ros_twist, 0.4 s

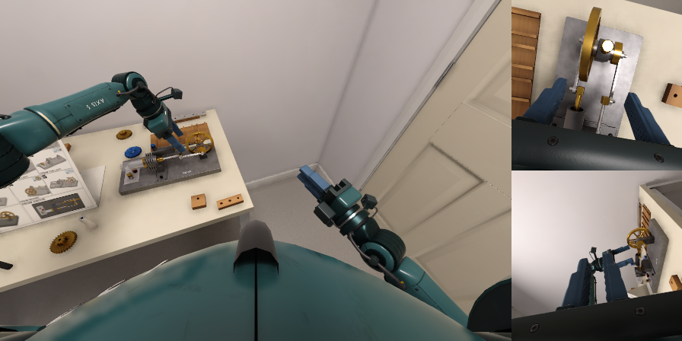R 396 -115 202, 81 58 7, 8 1 -100, 17. L 604 256 123, 10 -29 -95, -95 -32 0, 74. Base. Head 0 50. Camera 106 0 561, 64 0 -77, 0 -100 0

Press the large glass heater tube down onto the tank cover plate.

right_twist: {linear: {x: 0.000, y: 0.000, z: 0.000}, angular: {x: 0.00, y: 0.00, z: 0.00}}
right_gripper: {position: 0.018}
left_twist: {linear: {x: -0.020, y: 0.013, z: 0.189}, angular: {x: 0.00, y: 0.00, z: 0.00}}
left_gripper: {position: 0.074}
cmd_vel: {linear: {x: 0.000, y: 0.000}, angular: {z: 0.000}}
head: {pan: 0.00, tilt: 0.00}
